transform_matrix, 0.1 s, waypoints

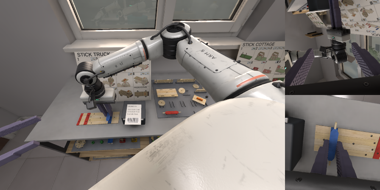R 454 -33 50, 0 0 -100, 51 86 0, 17. L 431 196 183, 0 -100 0, 100 0 0, 89. Base. Head -33 49. Camera 135 -43 499, 55 -36 -75, -55 -84 0
right matrix: -0.862 0.507 0.002 0.454 0.507 0.862 -0.002 -0.033 -0.003 -0.001 -1.000 0.050; gripper: 0.017
left matrix: -0.005 1.000 -0.001 0.431 0.003 -0.001 -1.000 0.196 -1.000 -0.005 -0.003 0.183; gripper: 0.089
base: 0.000 0.000 0.000
head: -0.578 0.850

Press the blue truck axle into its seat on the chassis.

right matrix: -0.861 0.509 0.005 0.454 0.509 0.861 -0.001 -0.033 -0.005 0.002 -1.000 0.033; gripper: 0.000
left matrix: -0.006 1.000 -0.003 0.431 0.014 -0.003 -1.000 0.196 -1.000 -0.006 -0.014 0.183
head: -0.569 0.851
